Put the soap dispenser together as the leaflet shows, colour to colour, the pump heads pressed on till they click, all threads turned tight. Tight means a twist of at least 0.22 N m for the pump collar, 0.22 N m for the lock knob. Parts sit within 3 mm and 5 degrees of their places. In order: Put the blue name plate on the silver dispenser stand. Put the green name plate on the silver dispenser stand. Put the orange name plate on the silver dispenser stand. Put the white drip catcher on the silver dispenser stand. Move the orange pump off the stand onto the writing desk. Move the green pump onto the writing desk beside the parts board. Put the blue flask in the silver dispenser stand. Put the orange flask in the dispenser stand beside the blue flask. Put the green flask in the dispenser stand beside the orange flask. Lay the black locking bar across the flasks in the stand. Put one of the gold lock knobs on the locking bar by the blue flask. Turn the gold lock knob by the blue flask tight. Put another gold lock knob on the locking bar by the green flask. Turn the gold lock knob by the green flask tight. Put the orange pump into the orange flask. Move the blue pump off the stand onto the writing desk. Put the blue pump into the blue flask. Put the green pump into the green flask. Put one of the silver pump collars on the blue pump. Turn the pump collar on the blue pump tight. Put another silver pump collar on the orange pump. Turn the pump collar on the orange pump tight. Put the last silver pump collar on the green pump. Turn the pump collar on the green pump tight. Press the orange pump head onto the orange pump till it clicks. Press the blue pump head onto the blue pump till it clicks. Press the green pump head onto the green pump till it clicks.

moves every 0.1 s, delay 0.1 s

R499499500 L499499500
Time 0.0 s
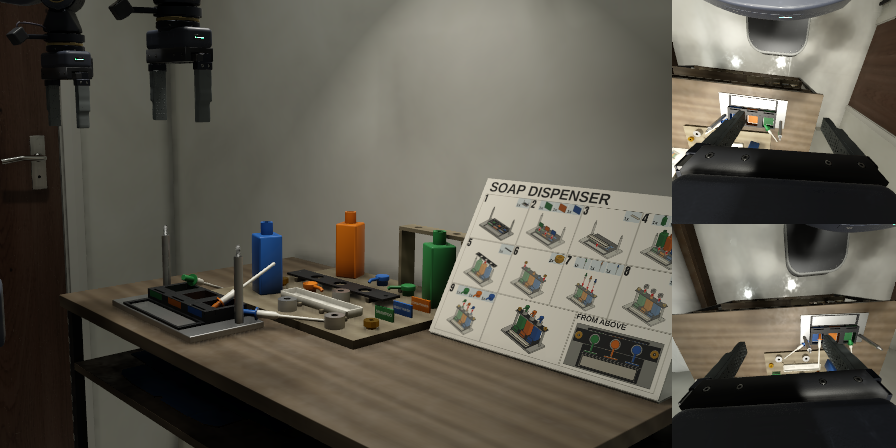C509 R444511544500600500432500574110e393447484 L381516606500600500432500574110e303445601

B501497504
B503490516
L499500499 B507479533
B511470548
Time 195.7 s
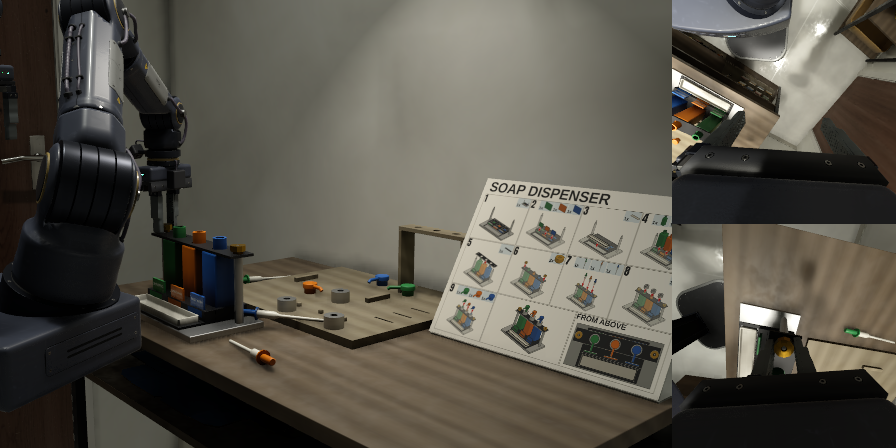C509 R416569639500600500562500578027e405472571 L341522611500600500407500537110e290455552

R500499499500556500500
R500499499500553500500
R500499499500533500500
R500499499500513500500
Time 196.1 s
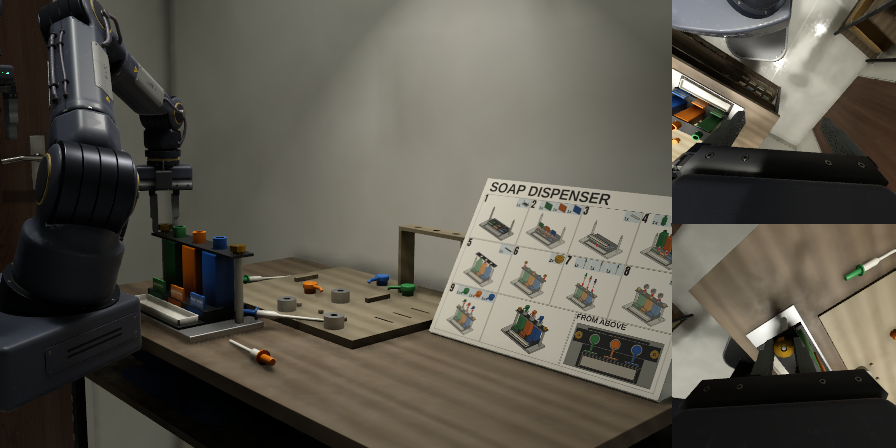C509 R416569639500600500599500514027e397475571 L341522611500600500407500537110e290455552

hold
hold
R500499499500500500510
R500499499500500500508
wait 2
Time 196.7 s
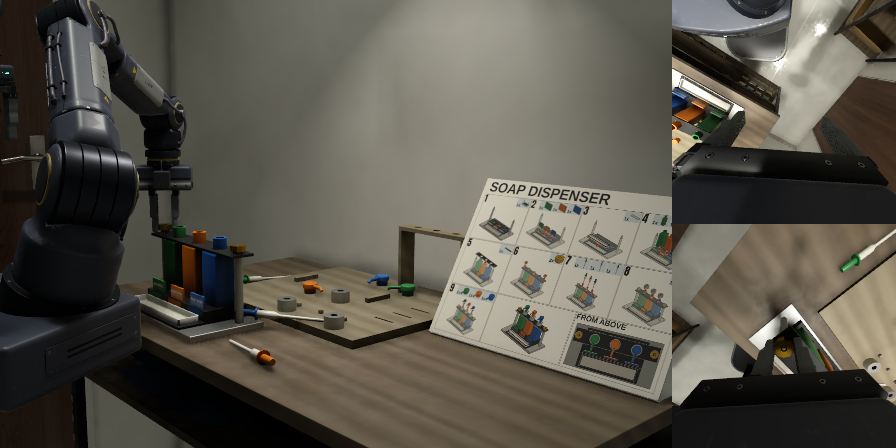C509 R416569639500600500600500510027e396475571 L341522611500600500407500537110e290455552

R501499498500496500500
R501500498500477500500
R501500499500457500500
R501500499500446500500
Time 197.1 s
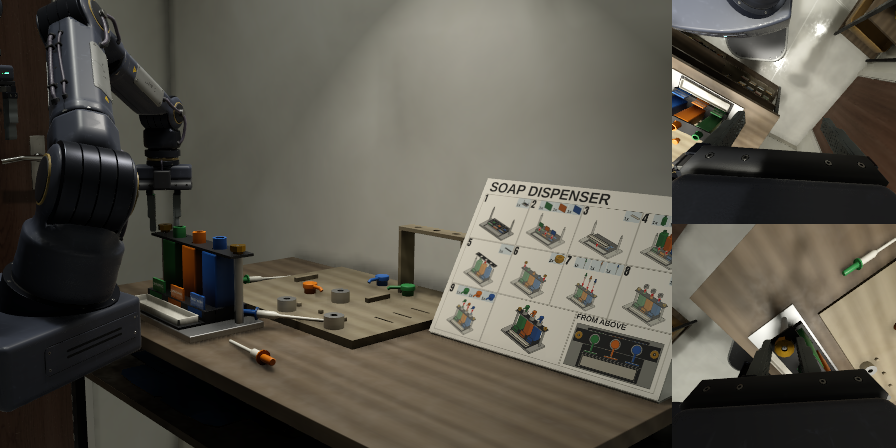C509 R415569639500600500598500522035e397475571 L341522611500600500407500537110e290455552

R501499499500443500500
R501499498500443500500
R500499499500443500500
R500499499500443500500
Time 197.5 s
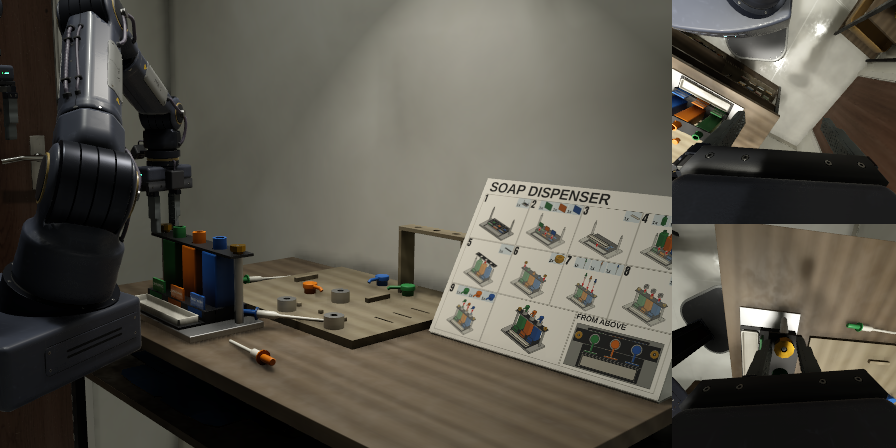C509 R416569639500600500554500584035e406472571 L341522611500600500407500537110e290455552

R501499499500444501500
R501499498500444501500
R501499499500444500500
R500499499500444500500
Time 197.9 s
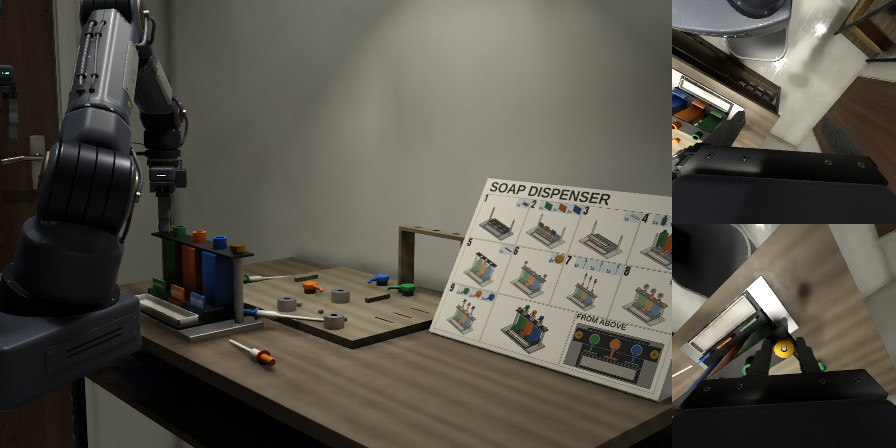C509 R416569639500600500475500597035e414471571 L341522611500600500407500537110e290455552

R500499499500443500500
R500499499500443500500
R500500499500443500500
R500500499500443500500
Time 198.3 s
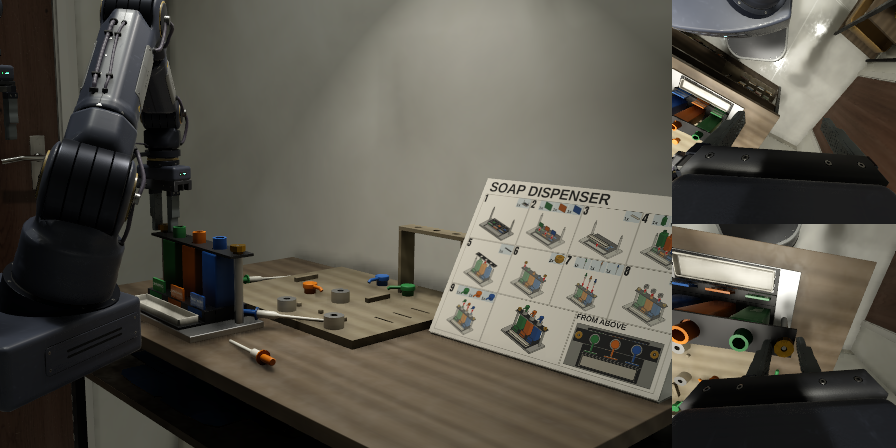C509 R416569639500600500413500550035e422471571 L341522611500600500407500537110e290455552

R501499498500444500500
R501499498500443500500
R500499499500442500500
R500500499500443500500
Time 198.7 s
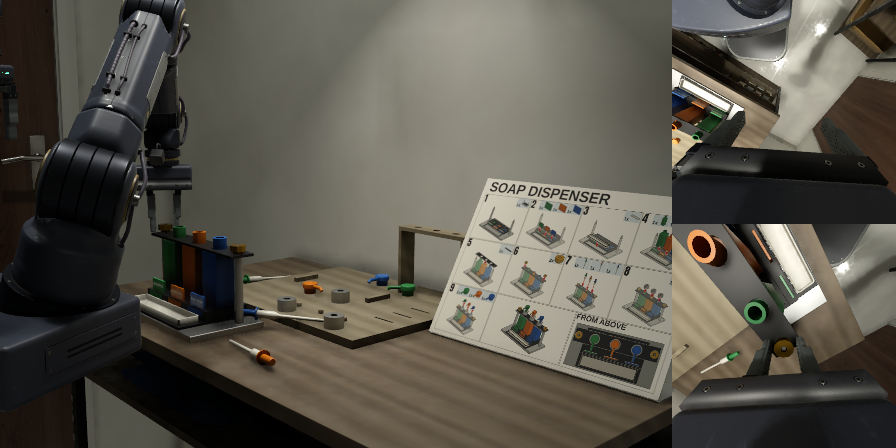C509 R416569639500600500404500472035e429472571 L341522611500600500407500537110e290455552

R500499499500444500500
R500499499500444500500
R500499499500443500500
R501500499500444500500
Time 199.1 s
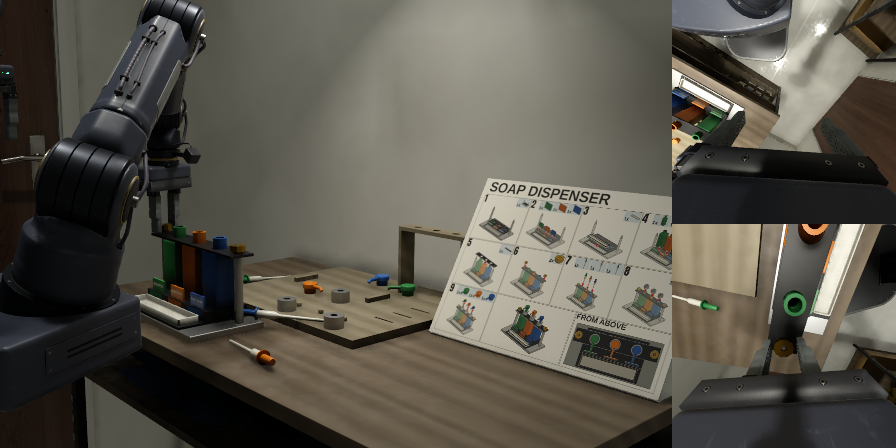C509 R416569639500600500454500411035e436475572 L341522611500600500407500537110e290455552

R500500499500443500500
R500500499500442500500
R500499498500443500500
R500499499500443500500
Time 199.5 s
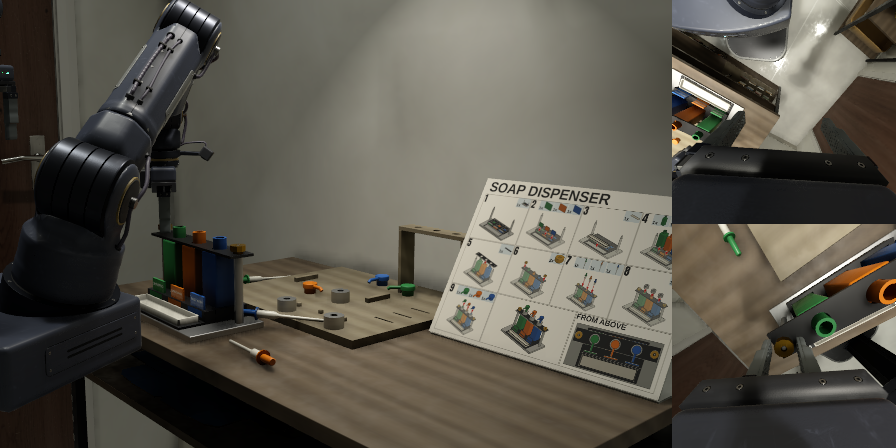C509 R416569639500600500532500405035e442478572 L341522611500600500407500537110e290455552

R500499499500448500500
R500500499500466500500
R501500499500487500500
hold
